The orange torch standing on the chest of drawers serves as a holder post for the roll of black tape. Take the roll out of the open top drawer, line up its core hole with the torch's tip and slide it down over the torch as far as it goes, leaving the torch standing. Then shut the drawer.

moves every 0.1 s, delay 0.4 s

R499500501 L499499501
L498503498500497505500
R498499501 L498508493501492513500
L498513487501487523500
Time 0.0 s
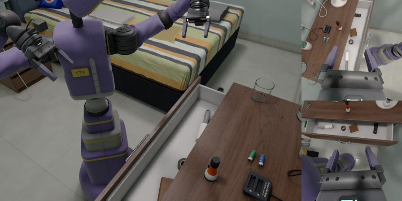C542 R439594385570566475466500406068e366600385 L539593437482561423410521538068e516602498

L498518482502482531500
L498521480502479536500
L498522480502478537500
L498522481503478537500
L498522481503477536500
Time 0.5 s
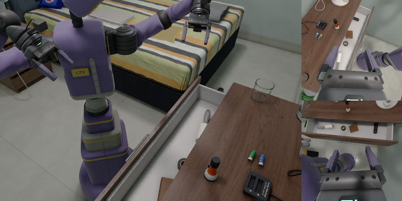C542 R438594385570567475466500406068e366600385 L539597432478557421403496524068e515603499

L499523481503477536500
L499523481502477536500
L500522481502477536500
L500522481503477536500
L499523481503477536500
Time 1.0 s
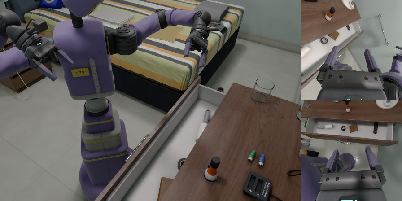C542 R438594385570567475466500406068e366600385 L539610421477545414427433485068e512602501

L499524481503476536500
L500525481503476535500
L500526482503475535500
L499527482504474535500
L499528482505474534500
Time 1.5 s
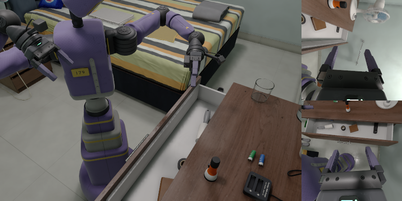C542 R438594385570567475466500406068e366600385 L539623409488536407498407464068e513599500

L499529482506474533500
L499530482507473532500
L498532482508473531500
L497535483510473530500
L495540485512474529500
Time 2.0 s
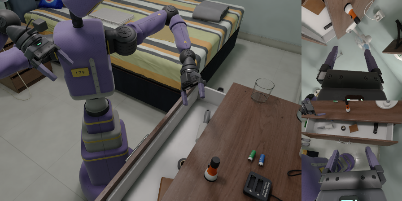C542 R438594385570567475466500406068e366600385 L540638399508542409570433475068e520595492

L493546486514477528500
L489548492514486522500
L485548501511497512500
L487543507507503504500
L491537507505505501500
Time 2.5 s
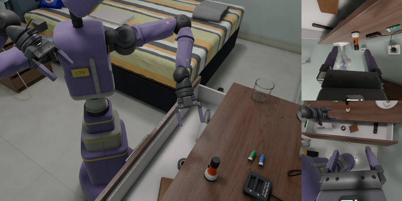C542 R438594385570567475466500406068e366600385 L539659389519566427598486513068e531597474

L496532503503504500500
L501530500501504500500
L504529498
L507528496499501500500
L507527495498499499500
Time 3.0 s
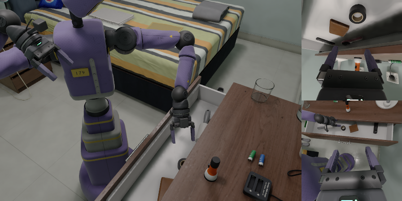C542 R438594385570567475466500406068e366599385 L534683389509579440599500515068e534609461

L506527495498496499500
L503521497498496499500
L501511499498497500500
L500504501499498500500
hold
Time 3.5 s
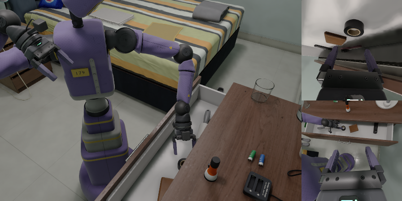C542 R438594385570567475466500406068e366599385 L537699386508579439599500513068e533620455

hold
hold
hold
L498499502
L497498502
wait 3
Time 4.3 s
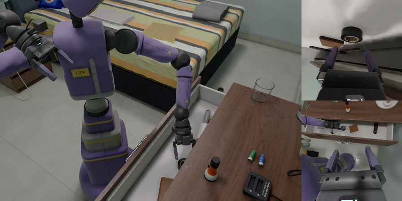C542 R438594385570567475466500406068e366599385 L538704385511577438599500517068e531626453

L497502502499498500500
L497506502499497499500
L498512499499497499500
L500516495
L500516494
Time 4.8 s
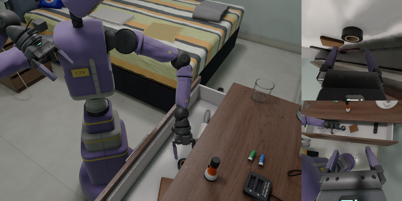C542 R438594385570567475466500406068e366599385 L538704386511577437598500517068e531626454

L500513495
L500509496
L499505498
L499502500
L499501501
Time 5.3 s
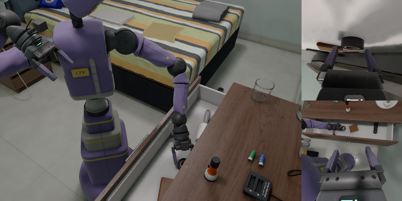C542 R438594385570567475466500406068e366599385 L537712383513577437598500521068e528633452

L499500501
hold
hold
L499499501500500500460
L499499501500500500460
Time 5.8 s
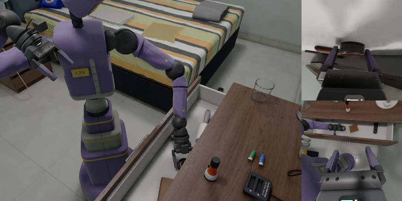C542 R438594385570567475466500406068e366599385 L538715382513577437598500521068e526636449

L499499501500500500460
L499499501500500500490
L499499501500500500490
L499499501500500500490
hold
hold
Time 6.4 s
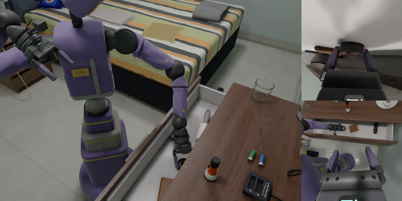C542 R438594385570567475466500406068e366599385 L538715382513577437598500521061e526636449

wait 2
L497487503500501500500
L494474504501503500500
L491467504503506500500
L490464503503506500500
L489464503503505501500
L488465503503503501500
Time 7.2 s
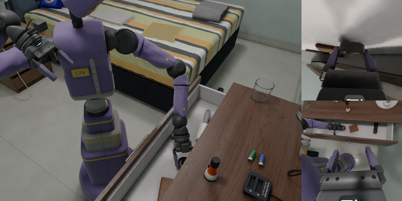C542 R439594385570567475466500406068e366599385 L537711382513577437598500520061e527634450

L487466503502500500500
L487466502501498500500
L491467498499496500500
L496467495498495500500
L503466490498495500500
